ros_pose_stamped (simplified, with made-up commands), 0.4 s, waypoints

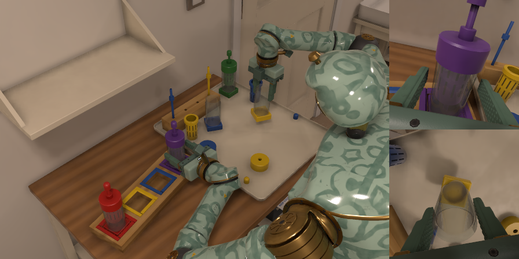R 499 -345 144, 2 0 -100, -99 16 -2, 54. L 591 1 94, 97 -18 -14, -18 -98 0, 72. Base. Camera -66 707 1017, 48 -58 -66, -79 -61 -4
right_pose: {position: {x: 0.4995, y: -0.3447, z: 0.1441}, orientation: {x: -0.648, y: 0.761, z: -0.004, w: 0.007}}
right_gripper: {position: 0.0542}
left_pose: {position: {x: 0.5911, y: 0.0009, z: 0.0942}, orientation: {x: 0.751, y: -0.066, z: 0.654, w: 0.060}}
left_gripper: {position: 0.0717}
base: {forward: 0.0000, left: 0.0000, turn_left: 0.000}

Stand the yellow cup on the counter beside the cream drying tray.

right_pose: {position: {x: 0.4920, y: -0.2429, z: 0.1544}, orientation: {x: -0.788, y: 0.615, z: -0.002, w: 0.004}}
right_gripper: {position: 0.0442}
left_pose: {position: {x: 0.5181, y: 0.0187, z: 0.0930}, orientation: {x: 0.736, y: -0.158, z: 0.644, w: 0.138}}
left_gripper: {position: 0.0746}
base: {forward: 0.0001, left: 0.0000, turn_left: 0.000}
